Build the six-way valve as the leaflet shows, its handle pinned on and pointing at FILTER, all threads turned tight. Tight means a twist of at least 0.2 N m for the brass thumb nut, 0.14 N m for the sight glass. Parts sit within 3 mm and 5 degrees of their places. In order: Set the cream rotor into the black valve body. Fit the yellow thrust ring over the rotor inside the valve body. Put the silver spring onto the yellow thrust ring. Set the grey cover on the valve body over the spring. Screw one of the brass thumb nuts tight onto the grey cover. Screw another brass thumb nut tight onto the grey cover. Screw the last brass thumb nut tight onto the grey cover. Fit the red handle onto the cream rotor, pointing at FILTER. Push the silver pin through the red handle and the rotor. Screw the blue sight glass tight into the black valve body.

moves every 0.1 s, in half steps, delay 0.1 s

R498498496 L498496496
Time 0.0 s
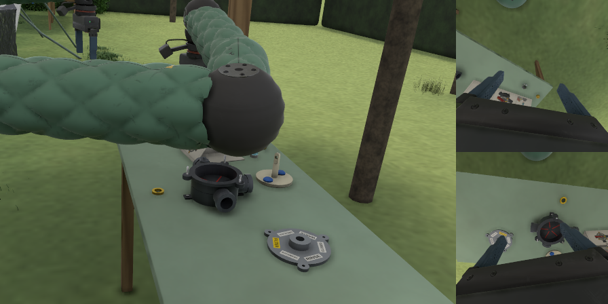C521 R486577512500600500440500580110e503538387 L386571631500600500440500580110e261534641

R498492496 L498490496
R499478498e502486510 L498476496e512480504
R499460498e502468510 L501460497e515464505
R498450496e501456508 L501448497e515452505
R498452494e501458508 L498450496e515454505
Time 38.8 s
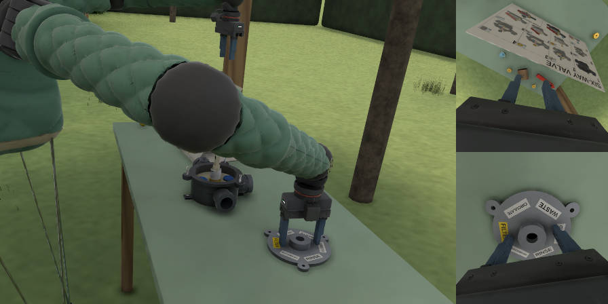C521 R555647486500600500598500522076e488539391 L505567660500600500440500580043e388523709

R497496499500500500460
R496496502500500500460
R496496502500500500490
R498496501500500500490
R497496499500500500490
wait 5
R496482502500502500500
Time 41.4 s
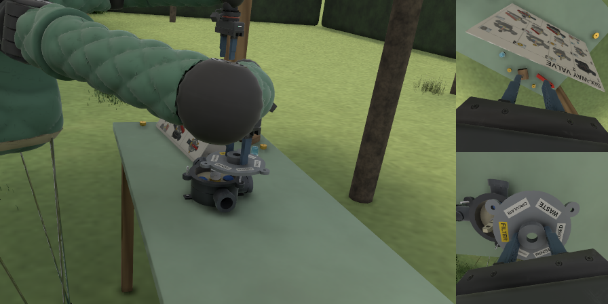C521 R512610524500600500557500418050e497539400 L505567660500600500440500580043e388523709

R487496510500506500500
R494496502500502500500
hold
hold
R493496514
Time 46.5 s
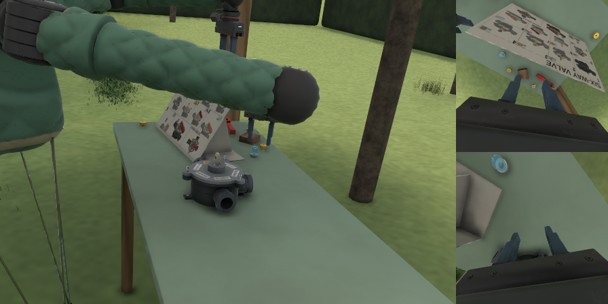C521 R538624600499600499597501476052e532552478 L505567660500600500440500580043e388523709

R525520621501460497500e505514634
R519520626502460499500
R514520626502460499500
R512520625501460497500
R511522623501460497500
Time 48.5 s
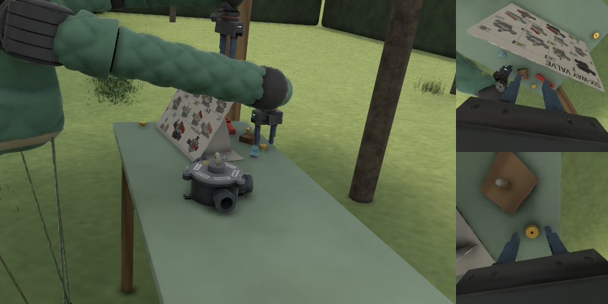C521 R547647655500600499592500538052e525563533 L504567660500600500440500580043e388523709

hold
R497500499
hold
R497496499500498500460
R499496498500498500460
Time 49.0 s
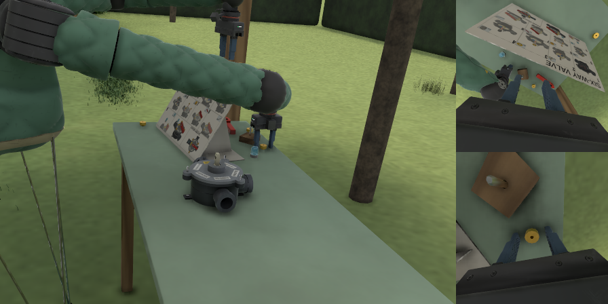C521 R547649655500600499592500539052e525564533 L504567660500600500440500580043e388523709

R499496498500500500460
R499498498500502500460
R497498499500500500473
hold
hold
hold
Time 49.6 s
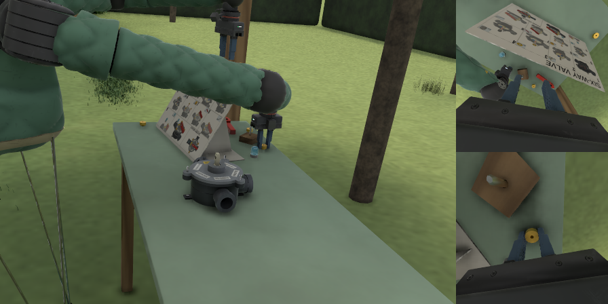C521 R547649655500600499592500539024e525564533 L504567660500600500440500580043e388523709

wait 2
R500484494500496500500
R502470484500490500500
R508454456502472499500
R513450426500454500500
R521452399500438500500
R524460384501428502500
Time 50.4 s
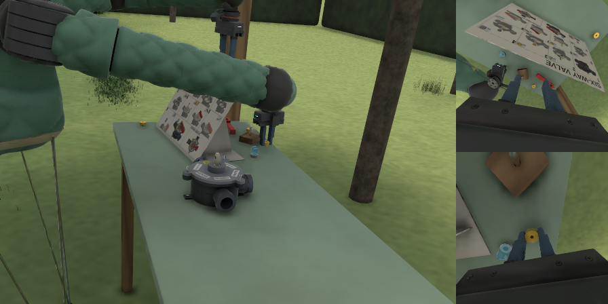C521 R549640644501600500580499561024e530558518 L504567660500600500440500580043e388523709

R521468377499424503500
R519468376498424501500e512478402
R508466380498424501500e507474400
R495462377500422500500
R475462381498424501500
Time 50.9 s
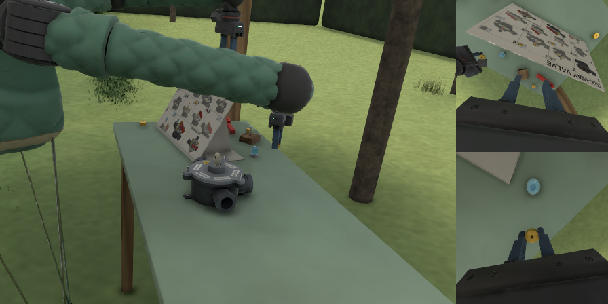C521 R554632613500600501523499597024e533550486 L505567660500600500440500580043e388523709

R459460387498424501500
R437460398498422501500
R419464408498422501500
R407466419498424501500e486480428
R400466428498424501500
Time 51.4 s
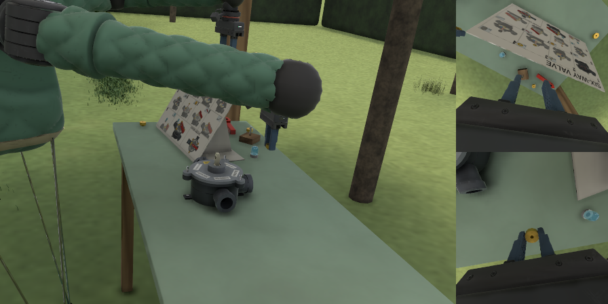C521 R540623586501600501456500590024e530544459 L504567660500600500440500580043e388523709

R394466435498424501500
R391470438498426501500
R402476445500432500500
R414486453501440502500e488496470
R442498469499458503500e495500487
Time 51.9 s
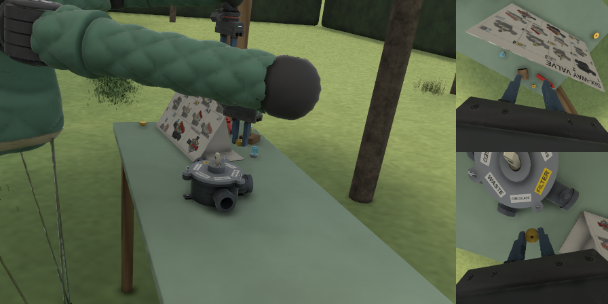C521 R514617570501600501410500544024e525541444 L504567660500600500440500580043e388523709

R468506485498476501500e501502502
R485508495
hold
R496496502500500500500
R496496500
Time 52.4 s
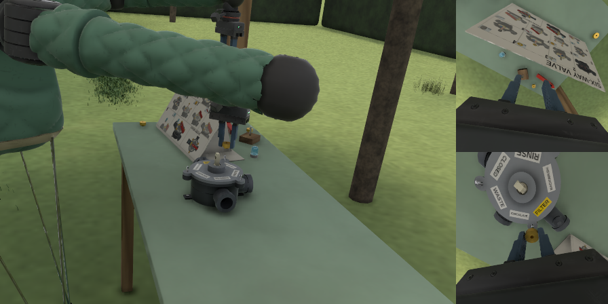C521 R509618567500600500405500530024e525541443 L505567660500600500440500580043e388523709

hold
R497502499
R496508502
R496516502
R496520502502500499500
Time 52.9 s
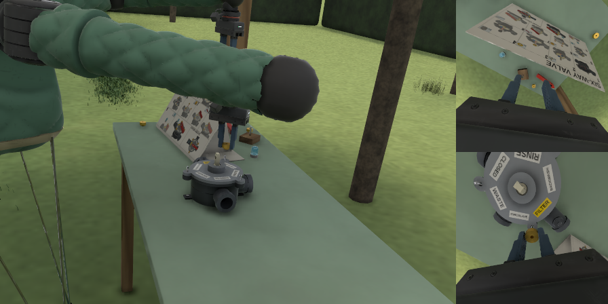C521 R508619567500600500405500530024e525542443 L505567660500600500440500580043e388523709

R496520502
R496518500
R496512502
R498510501
R498510501
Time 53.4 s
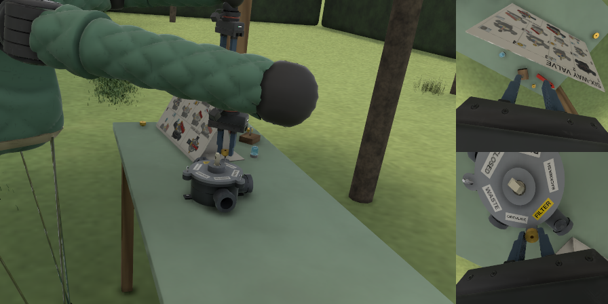C521 R508625567500600501405500530024e525545444 L505567660500600500440500580043e388523709

R497512499
R496508500
R496504500
R496500500
hold
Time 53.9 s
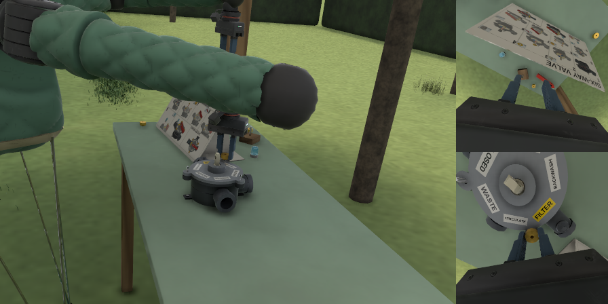C521 R508627567500600501405500530024e525545444 L505567660500600500440500580043e388523709

hold
R498496501500500500500
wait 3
R496498500500542500500
R496500500500586500500
R496500500500608500500e502514510
R496500500501606502500
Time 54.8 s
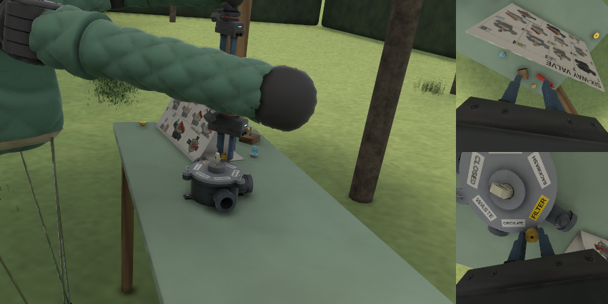C521 R508627567500600501423500564024e524547444 L505567660500600500440500580043e388523709

R496500500501610502500
R496500500501610502500e501514508
R496500500501610502500
R496500500501608502500
R496500500502608504500e500512506
